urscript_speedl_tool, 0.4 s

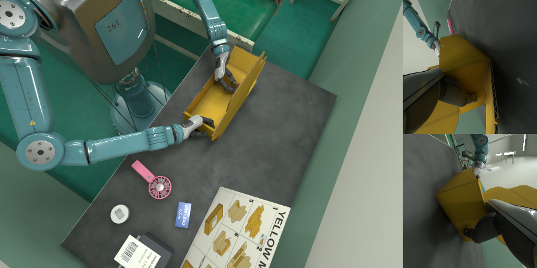R 45 751 265, 57 81 -11, 59 -32 75, 5, tips 15 43 122, 21 61 123, 4 65 124. L 165 741 463, 73 53 -43, 50 1 86, 0, tips 14 -42 125, 21 -53 125, 9 -54 126. Base. Camera 1581, 4 94 33, 100 -4 0

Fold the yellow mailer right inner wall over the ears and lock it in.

speedl(in_tool([0.003, -0.002, 0.004, 0.26, -0.19, -0.18]), a=5) # right
rq_move(255) # right
set_thumb([-0.003, -0.027, 0.016]) # right
set_index([0.001, 0.018, 0.007]) # right
set_middle([0.000, 0.008, 0.004]) # right
speedl(in_tool([0.000, 0.000, 0.000, 0.00, 0.00, 0.00]), a=5) # left
rq_move(255) # left
set_thumb([0.000, 0.000, 0.000]) # left
set_index([0.000, 0.000, 0.000]) # left
set_middle([0.000, 0.000, 0.000]) # left
set_base([0.000, 0.000, 0.000])
